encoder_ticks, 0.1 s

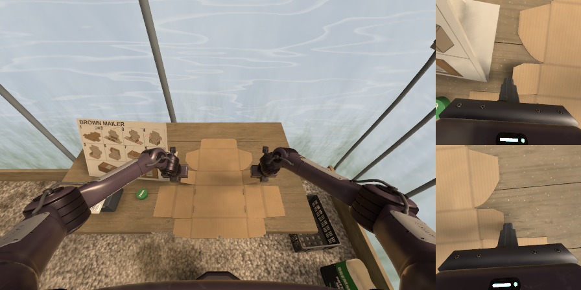R joints 48 29 -74 59 -44 -32 98, 588 -204 854, 31 -2 -95, 0 -100 2, 0. L joints 46 28 -71 59 -44 -35 97, 586 192 853, 31 2 -95, 1 -100 -2, 0. Torso joints 917. Base. Head 0 49. Camera 134 0 1624, 65 0 -76, 0 -100 0
2589,2381,1211,2721,1550,1684,3164,0,2570,2364,1245,2721,1547,1652,3156,0,917,0,0,2048,2048,2609

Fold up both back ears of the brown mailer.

2596,2382,1228,2756,1518,1669,3187,0,2580,2364,1255,2754,1514,1640,3186,0,916,0,0,2048,2048,2609
